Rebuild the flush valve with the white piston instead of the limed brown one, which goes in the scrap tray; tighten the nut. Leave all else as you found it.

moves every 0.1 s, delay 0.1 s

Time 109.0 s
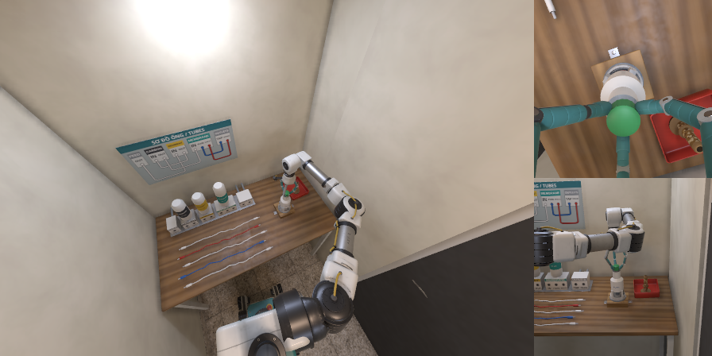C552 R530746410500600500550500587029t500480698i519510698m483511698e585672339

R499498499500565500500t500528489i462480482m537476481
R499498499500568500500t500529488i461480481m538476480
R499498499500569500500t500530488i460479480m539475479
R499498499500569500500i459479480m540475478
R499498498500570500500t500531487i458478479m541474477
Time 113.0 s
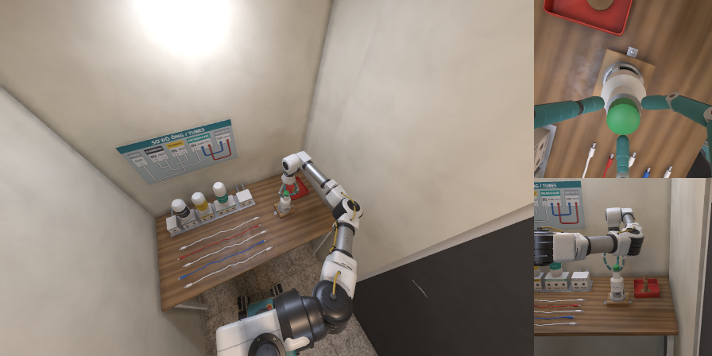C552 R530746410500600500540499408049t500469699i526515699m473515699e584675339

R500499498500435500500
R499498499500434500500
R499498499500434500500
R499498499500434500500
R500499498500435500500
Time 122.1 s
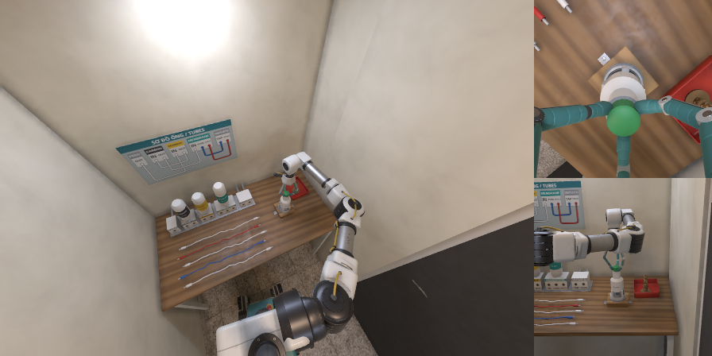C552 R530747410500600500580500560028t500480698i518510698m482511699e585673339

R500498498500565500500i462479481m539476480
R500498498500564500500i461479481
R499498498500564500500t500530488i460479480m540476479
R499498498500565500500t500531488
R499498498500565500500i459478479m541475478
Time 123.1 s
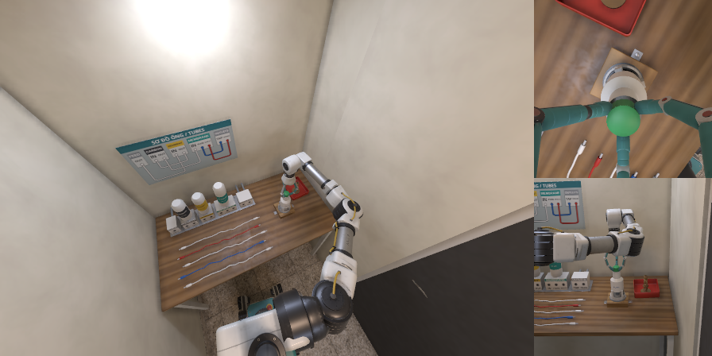C552 R530747410500600500516500401028t500480698i518510698m482511699e584676338

R499498498500565500500
R499498498500565500500t500533486i457477477m543474476
R498498498500564500500
R498498498500564500500m544474476
R498498498500562500500t500534486i455476476m545473475
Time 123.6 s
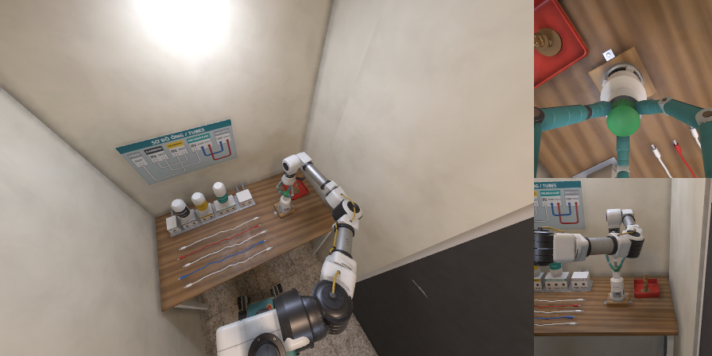C552 R530747410500600500434500425028t500480698i518511698m482511699e584678338

R498498498500557500500t500535486i454476475m546472474
R499498497500550500500i451479474m543470474
R499498496500543500500t500535486i449484476m538467476
R499498495500532500500t500533487i448488477m532464478
R498498497500518500500t500532487i450492478m530461478
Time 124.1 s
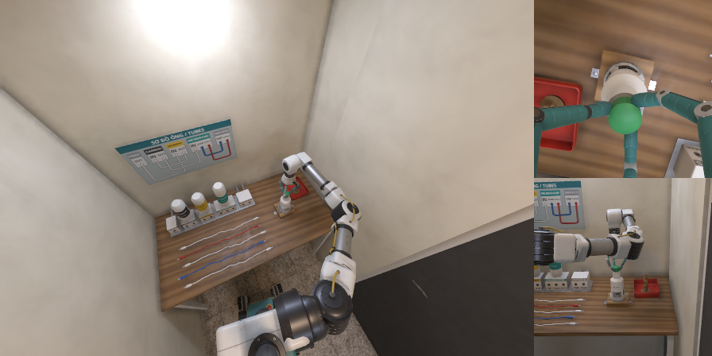C552 R530747409500600500400500502028t500481698i521502698m490518698e583680337

R498498498t500530489i453498481m527459479
Rt501527490i455502483m523458481
Rt501526491i456505485m520457482
Rt501525491i457507485m518456482
Rt500513496i478501494m511477493
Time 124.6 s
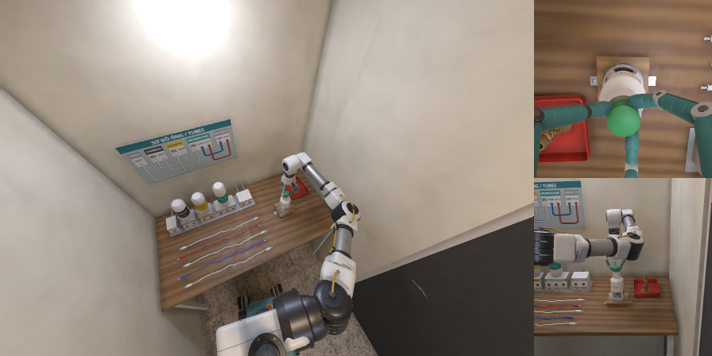C552 R530747409500600500401500511028t500480698i520501698m489518698e583680338

R498497499t500501500i500499500m501500500
Rt500499500i501500500m501501500
R498496499t500499500i501501500m499501500
R499494498m500499500
R499489498i500502500m499500500
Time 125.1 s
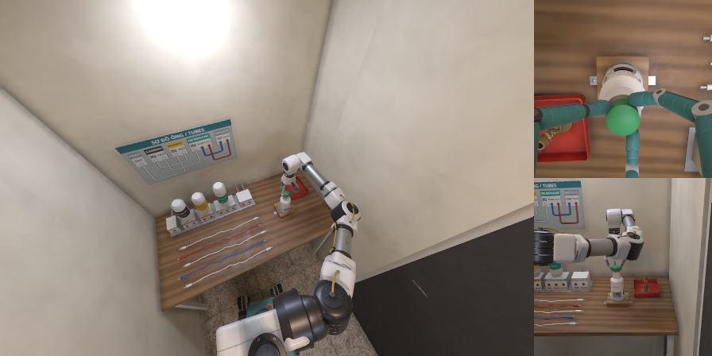C552 R530747410500600500401500512033t500477699i523500698m488520698e583680338

R499479498t500494500i506508500m491501500
R499466497502500500500t500485500i512514500m483503500
R500455490507499500500t500477500i514517501m479503501
R502450478515496500500t500481501i513514501m481504501
R503453466523494501500t500491501i507508501m488502501
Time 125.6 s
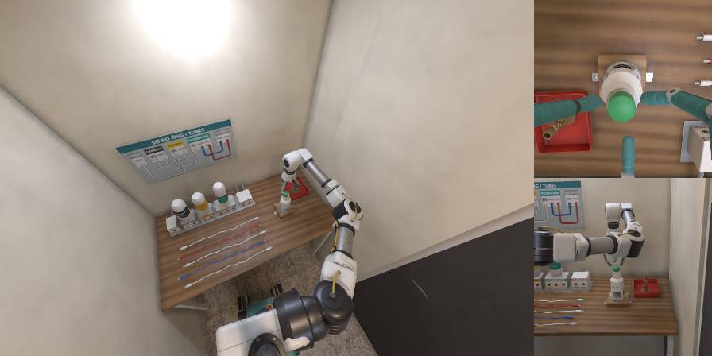C552 R530735408500600505401499511067t500458699i535517699m469522699e589675336

R504460458528492501500i503504500
R502471460527493501500t500501500
R500481467521494500500t500501500
R498489479513496500500m499499500
hold
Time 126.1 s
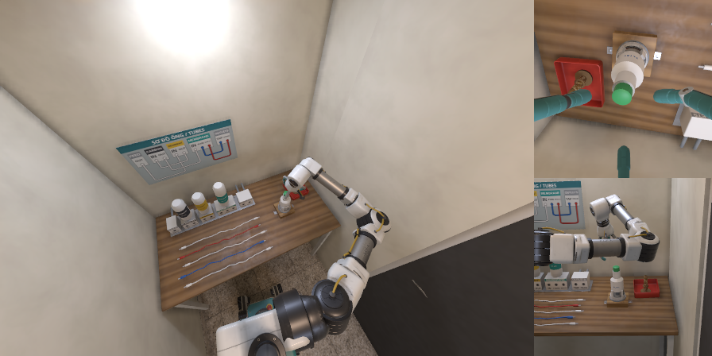C552 R531720397497591541400497501080t500453700i540523699m461524700e608671322

R498497496
hold
hold
hold
hold
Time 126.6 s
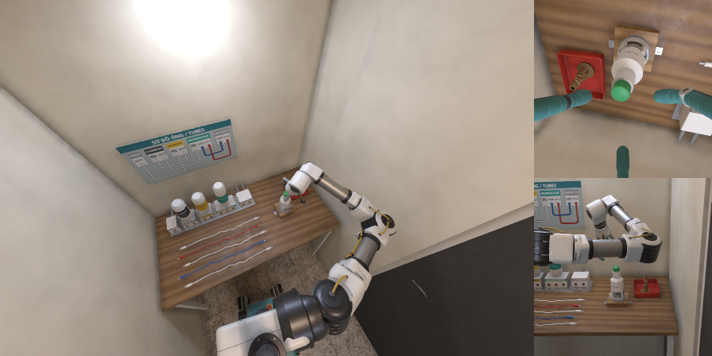C552 R531719395497590543400497499079t500454700i540523699m460523700e609671321

hold
hold
hold
hold
hold
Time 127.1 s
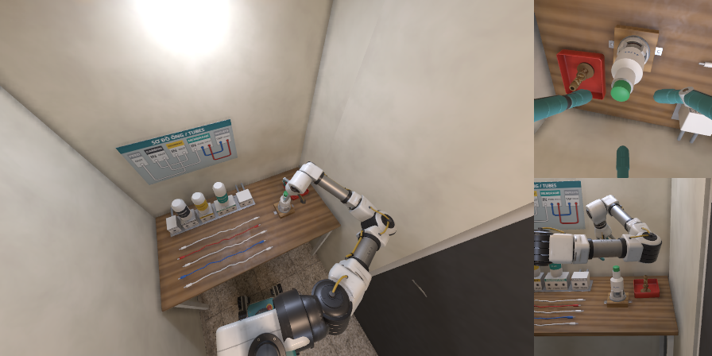C552 R531719395497590543400497499079t500454700i540523699m460523700e609671322

done
